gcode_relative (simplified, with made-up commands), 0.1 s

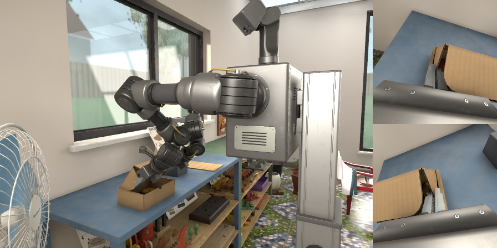R 535 -71 111, 77 8 -64, 2 -99 -10, 4. L 533 131 112, 77 1 -63, 3 -100 3, 2. Base. Camera -152 871 447, 52 -85 -10, -86 -52 -1

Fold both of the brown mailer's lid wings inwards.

T1 G91 G1 X0.0 Y0.0 Z0.0 A0.0 B0.0 C0.0 S0.5
T2 G91 G1 X0.0 Y0.0 Z0.0 A0.0 B0.0 C0.0 S0.3
